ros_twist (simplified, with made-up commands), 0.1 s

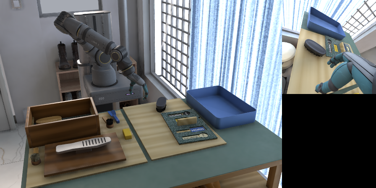R 347 107 103, -17 -7 -98, 67 73 -16, 61, tips 13 3 105, 18 76 106, 4 76 106. Base. Camera 1516 -239 659, -87 27 -41, 31 95 -3

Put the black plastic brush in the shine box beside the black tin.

twist: {linear: {x: 0.001, y: 0.225, z: -0.042}, angular: {x: 0.05, y: -0.04, z: 0.46}}
gripper: {position: 0.061}
thumb: {thumb_x: 0.000, thumb_y: 0.000, thumb_z: 0.000}
index: {index_x: 0.000, index_y: 0.000, index_z: 0.000}
middle: {middle_x: 0.000, middle_y: 0.000, middle_z: 0.000}
cmd_vel: {linear: {x: 0.000, y: 0.000}, angular: {z: 0.00}}
